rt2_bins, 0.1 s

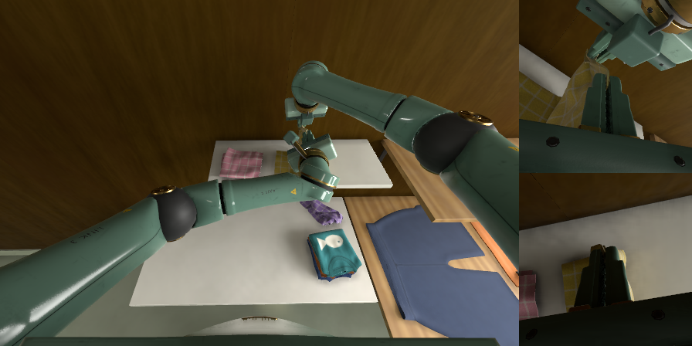R 667 -138 1304, 50 -11 -86, 1 -99 13, 3. L 569 -138 1326, 98 -9 -18, 1 -86 50, 3. Base. Head 0 48. Camera 91 0 1695, 67 0 -74, 0 -100 0

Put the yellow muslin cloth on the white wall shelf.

0 129 124 124 125 128 128 248 128 124 124 127 128 128 255 128 128 128 128 128
